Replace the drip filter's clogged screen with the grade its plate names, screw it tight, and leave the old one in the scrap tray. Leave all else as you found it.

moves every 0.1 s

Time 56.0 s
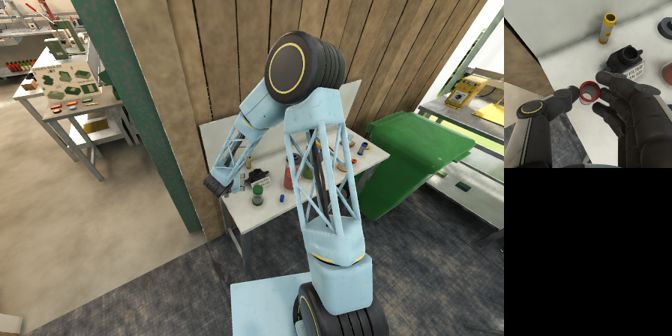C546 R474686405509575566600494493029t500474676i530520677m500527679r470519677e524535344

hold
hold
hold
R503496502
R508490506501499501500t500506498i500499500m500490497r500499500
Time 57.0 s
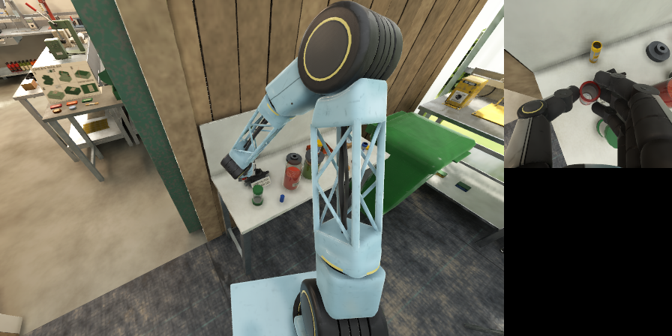C546 R488671418501574567600495504029t500475676i530519677m500527679r470518677e536524333

R538481534500490500500
R538494535499490501500
R536505535499490501500
R527517526500493500500
R515524515501496500500
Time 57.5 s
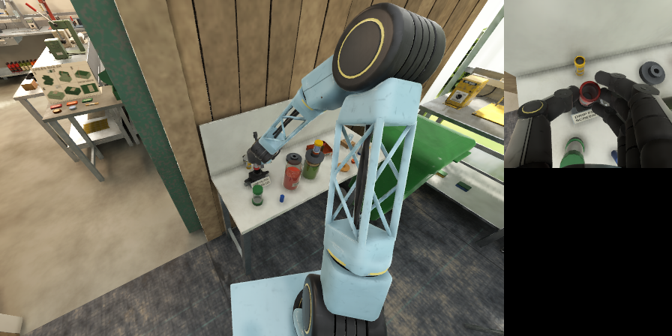C546 R504672434491575565598495519029t500475676i530519677m500527679r470518677e551525334

R504522505
R501515502
R500507500
hold
R500500499
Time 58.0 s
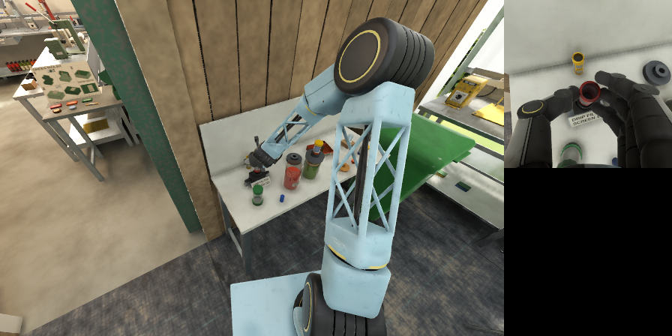C546 R505678435490575566598495520029t500475676i530519677m500527679r470518677e556530341

hold
hold
R500502500
R500505500
R500506500
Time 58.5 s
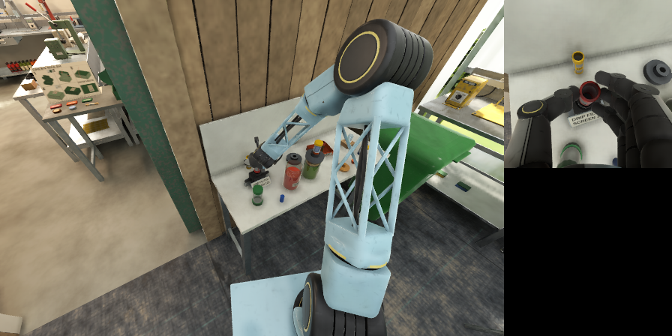C546 R505679434490575566598495520029t500475676i530519677m500527679r470518677e556531342

R500505500
R500504499
R500505499
R500505500
R500505500
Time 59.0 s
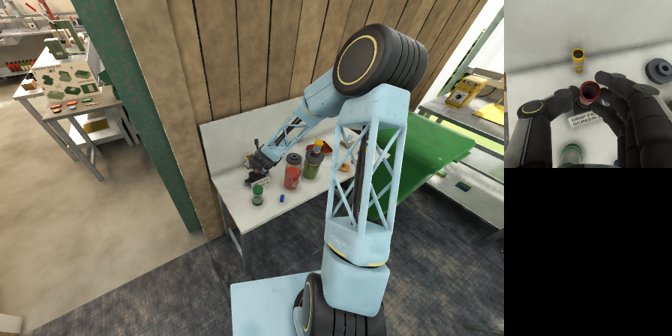C546 R505681434490575566598495520029t500475676i530519677m500527679r470518677e557533344

R500505500
R500505500
R501505500
R500500500
hold
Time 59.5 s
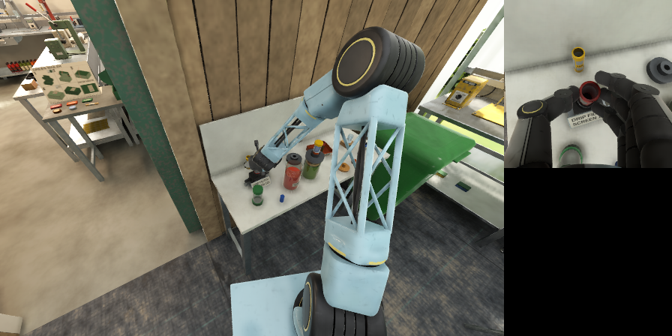C546 R505683434490575566598495520029t500475675i530519677m500527679r470518677e557534345

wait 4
Rt500505499
R501500500t500502499m500495499
Rt500500499m500500501
Rt500499500i500501500m500501500r500501500
hold
Rt500499500i500502500m500501499r500502500
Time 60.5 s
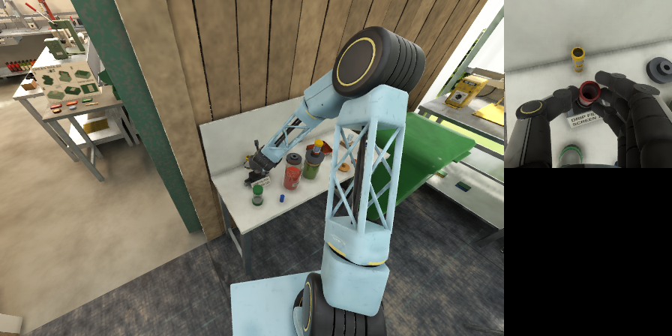C546 R506683434490575566598495520032t500473676i530520677m500529679r470519677e557534345

Rt500498500i500503500m500502500r500503500
Rt500494500i500507500m500505499r500507500
Rt500491501i500511501m500507500r500512501
Rt500492500i500511501r500512501
Rm500503500
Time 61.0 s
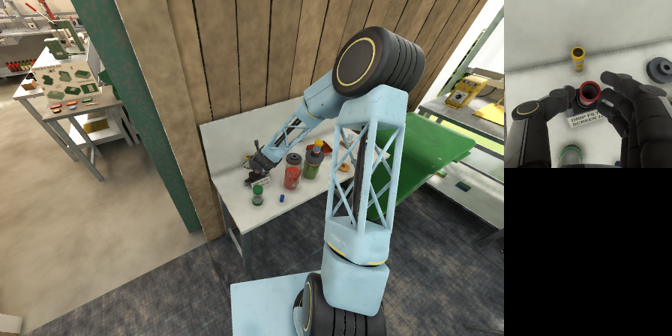C546 R505683434490575566598495520046t500466676i530530678m500535679r470530678e557534345

Rm500500499
Rt500499500m500498499
R500496499499500499500t500497500i500504500m500502500r500504500
R500490497498500499500t500495500i500506500m500505500r500506500
R500480493497497498500t500495500e492481478
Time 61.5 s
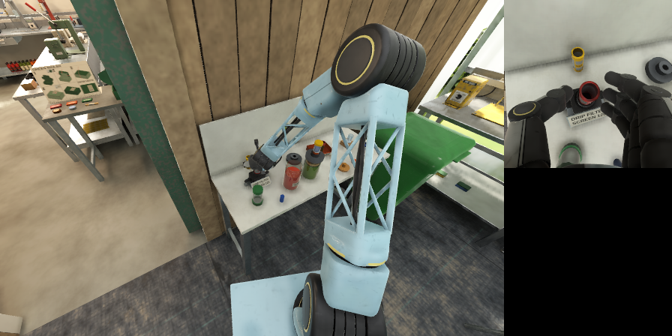C546 R505681434491576565598495520051t500462676i530536678m500537678r470536678e555532343

R502471488495494497500e485473464
R504468486494490495500i500502500r500502500e477470458
R501475485494483492500t500495500i500505500m500504500r500505500
R502483487495478490500t500492500i500508500m500507500r500508500
R503489488497474489500t500491500i500508500m500508500r500508500
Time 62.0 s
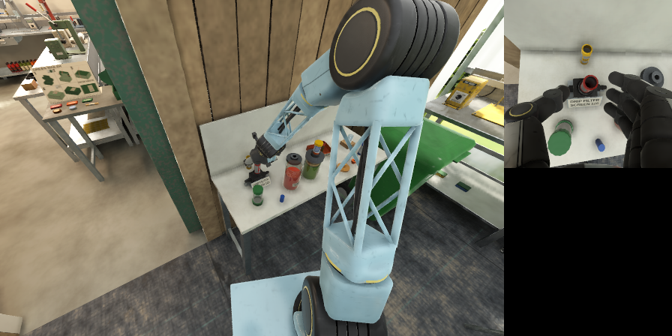C546 R506668427485582555589487544063t500456676i530543678m500543678r470543678e545519325

R502493487498471488500
R503497486498469488500i500503500
R502499486498469487500e487496491
R502500485497470486500e482497491
R500501484496472486500e481498493
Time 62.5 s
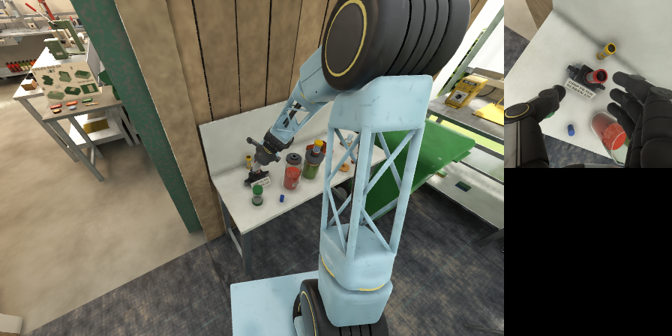C546 R507666419478588542548472583075t500450676i530548678m500548678r470548678e539516319

R501505483495475486500e482499496
R501506482494478486500e480500497
R500510479491480485500e477503500
R498517475488479484500
R498524474486478484500
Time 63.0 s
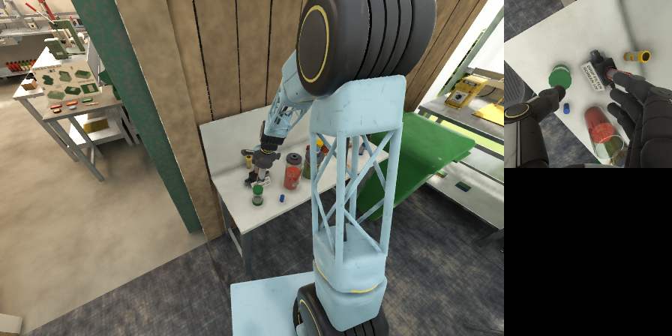C546 R508671408488597522501478598075t500450676i530548678m500548678r470548678e529517318

R496529474485479487500
R495529478487482490500
R495522485491487495500
R497513491494492498500
R499506496
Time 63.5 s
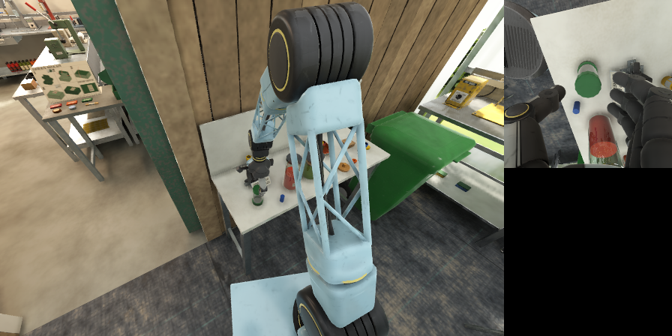C546 R506683398500600501471499596075t500450676i530548678m500548678r470548678e521523327

hold
hold
R500499500
hold
hold
R501502500
